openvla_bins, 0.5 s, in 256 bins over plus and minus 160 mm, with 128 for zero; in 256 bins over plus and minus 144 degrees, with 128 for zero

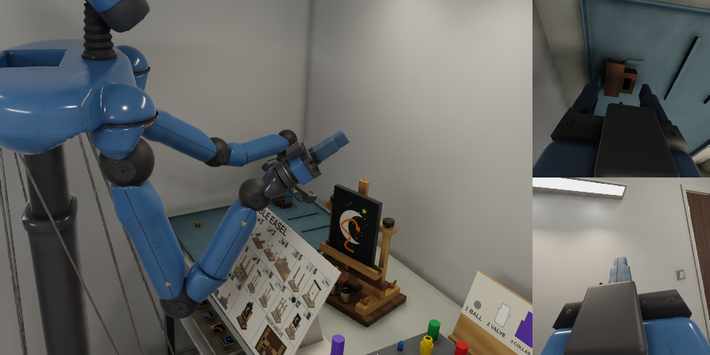R 161 -83 1196, 83 -54 -16, 8 40 -91, 0. L 67 68 2108, -4 92 40, 39 38 -84, 71. Base. Camera 943, 3 -92 -40

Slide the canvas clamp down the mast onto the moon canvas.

128 128 128 128 128 128 1 128 145 138 128 128 128 194 128 128 128
